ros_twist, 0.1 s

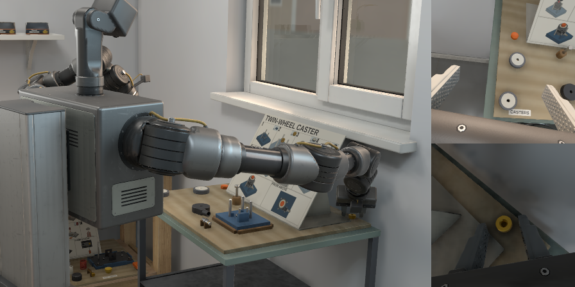R 807 -241 35, 54 44 -72, 63 -78 0, 41. L 532 366 241, 62 -24 -74, -36 -93 0, 110. Base. Camera -767 -1285 631, 68 71 -21, 73 -69 2

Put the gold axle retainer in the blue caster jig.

right_twist: {linear: {x: 0.029, y: 0.023, z: -0.008}, angular: {x: 0.00, y: 0.00, z: 0.00}}
right_gripper: {position: 0.031}
left_twist: {linear: {x: 0.000, y: 0.000, z: 0.000}, angular: {x: 0.00, y: 0.00, z: 0.00}}
left_gripper: {position: 0.110}
cmd_vel: {linear: {x: 0.000, y: 0.000}, angular: {z: 0.00}}
